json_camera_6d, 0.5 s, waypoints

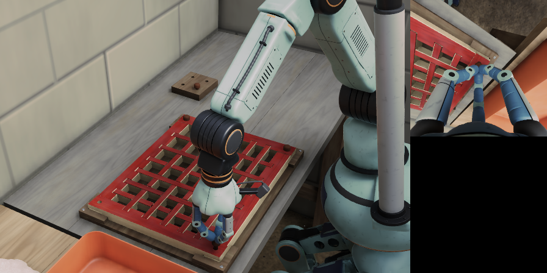R 23 201 1123, 1 81 58, -46 52 -72, 1, tips 0 -8 147, 7 4 147, -7 4 147. Base. Camera 889, 0 -82 -58
{"arm": {"position": [0.023, 0.201, 1.123], "rotation": [0.886, 0.265, -0.380, -0.463, 0.516, -0.720], "gripper": 0.001, "thumb": [0.000, -0.008, 0.147], "index": [0.007, 0.004, 0.147], "middle": [-0.007, 0.004, 0.147]}, "base": [0.000, 0.000, 0.000]}

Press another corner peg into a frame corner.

{"arm": {"position": [0.023, 0.208, 1.127], "rotation": [0.886, 0.265, -0.380, -0.463, 0.517, -0.720], "gripper": 0.000, "thumb": [0.000, -0.005, 0.145], "index": [0.002, 0.001, 0.145], "middle": [-0.003, 0.002, 0.144]}, "base": [0.000, 0.000, 0.000]}
